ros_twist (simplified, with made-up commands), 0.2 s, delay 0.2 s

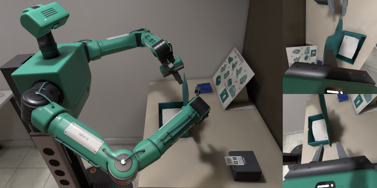R 675 -23 244, -5 68 -73, 100 4 -3, 40. L 630 111 357, 42 2 -91, -91 -3 -42, 0. Base. Camera 583 -860 940, -14 82 -55, 99 9 -12

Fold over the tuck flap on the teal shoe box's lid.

right_twist: {linear: {x: -0.001, y: 0.071, z: -0.075}, angular: {x: -0.02, y: -0.01, z: 0.00}}
right_gripper: {position: 0.036}
left_twist: {linear: {x: 0.083, y: 0.003, z: -0.018}, angular: {x: 0.00, y: 0.00, z: 0.00}}
left_gripper: {position: 0.000}
cmd_vel: {linear: {x: 0.000, y: 0.000}, angular: {z: 0.00}}
